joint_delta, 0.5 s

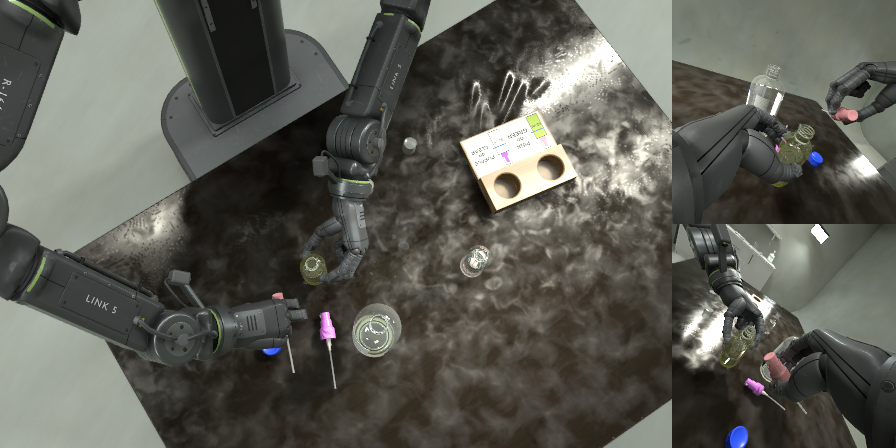R joints 87 55 -128 88 -7 28 76, 494 -217 147, 4 26 -97, 38 89 25, 18, tips 13 25 104, 19 55 105, 5 55 105, -8 36 47, -19 35 43. L joints 12 10 -55 86 -16 -21 107, 453 -130 94, 13 -87 -47, -99 -15 1, 30, tips 12 -15 105, 20 -58 105, 5 -57 105, -9 -36 47, -18 -35 43. Torso joints 806. Base. Camera 662 -230 1287, -20 13 -97, 54 84 0

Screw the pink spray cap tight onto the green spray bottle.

R520522516505560577692485t500515495i500494499m500491497r500499501l500500500 L499499501498499502500485t502479496i499510498m500510496r500501500l500500500 T501 B500500500
